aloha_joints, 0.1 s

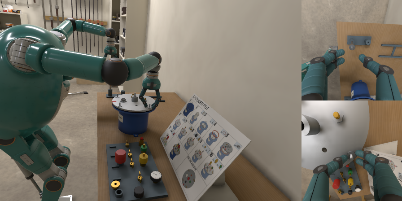R joints 94 52 -65 86 -94 92 -113, 557 -158 180, 1 0 -100, 97 -23 1, 19, tips 0 -19 145, 12 17 147, -12 17 147. L joints 94 108 -74 115 -75 83 28, 395 423 249, 1 0 -100, 100 -1 1, 34, tips 0 26 145, 12 -25 147, -12 -25 146. Torso joints 434. Base. Camera 296 -1024 561, 27 89 -37, 96 -26 9
[1.645, 1.891, -1.300, 2.013, -1.314, 1.443, 0.493, 0.27, 0.000, 0.026, 0.145, 0.012, -0.025, 0.147, -0.012, -0.025, 0.146, 1.641, 0.903, -1.128, 1.493, -1.642, 1.613, -1.973, 0.15, 0.000, -0.019, 0.145, 0.012, 0.017, 0.147, -0.012, 0.017, 0.147, 0.434, 0.000, 0.000, 0.000]

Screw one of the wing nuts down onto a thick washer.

[1.644, 1.891, -1.300, 2.013, -1.314, 1.442, 0.493, 0.27, 0.000, 0.026, 0.146, 0.012, -0.025, 0.146, -0.012, -0.025, 0.146, 1.656, 0.911, -1.120, 1.499, -1.629, 1.630, -1.970, 0.15, 0.000, -0.019, 0.145, 0.012, 0.017, 0.147, -0.012, 0.017, 0.147, 0.434, 0.000, 0.000, 0.000]
